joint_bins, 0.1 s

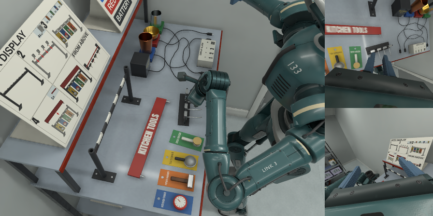R joints 83 50 -28 136 -105 63 42, 368 -78 570, 64 76 -7, 76 -64 0, 110. L joints 69 38 -63 127 -110 84 61, 401 41 235, 30 -42 -86, -41 -87 28, 22. Torso joints 476. Base. Camera 419 626 954, 9 -57 -81, -99 -16 0

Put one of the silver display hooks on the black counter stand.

128 128 128 128 128 128 128 255 126 119 118 125 115 136 144 51 128 128 128 128
